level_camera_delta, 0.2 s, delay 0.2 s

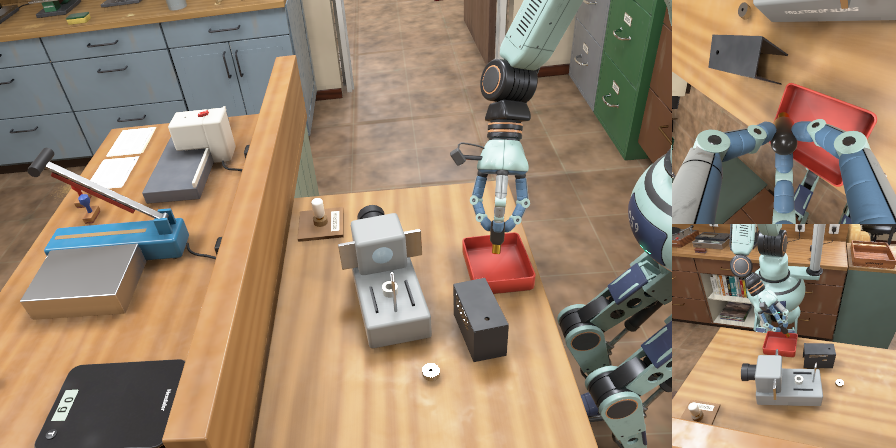R 202 679 824, -16 81 -56, 17 58 80, 18, tips 0 -17 146, 14 9 146, -15 9 146. Base. Camera 1594, -8 61 79, 99 13 0

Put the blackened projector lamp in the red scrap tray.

R505509501495505497485t500515492i480487487m519488488 B500500500
